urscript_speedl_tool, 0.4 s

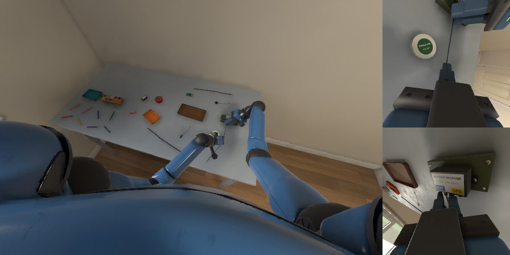R 247 753 478, -56 83 7, 79 56 -24, 15. L 193 747 344, 62 71 33, 78 -57 -24, 0. Base. Camera 1590, 0 86 51, 100 0 0

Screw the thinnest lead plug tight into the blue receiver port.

speedl(in_tool([0.001, -0.008, 0.007, -1.44, 0.00, 0.13]), a=5) # right
rq_move(216) # right
speedl(in_tool([0.000, 0.000, 0.000, 0.00, 0.00, 0.00]), a=5) # left
rq_move(254) # left
set_base([0.000, 0.000, 0.000])
